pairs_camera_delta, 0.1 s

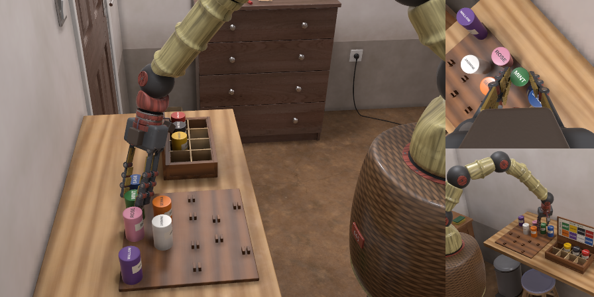R -214 108 1168, -22 95 21, -83 -30 47, 44. Base. Camera 809, 0 -84 -54

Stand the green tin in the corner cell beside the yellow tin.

position x=+0 y=-13 z=-8 rotation rx=+0.0 ry=+0.1 rz=+0.0 grip=-2 | base forward=+0 left=+0 turn_left=+0.0
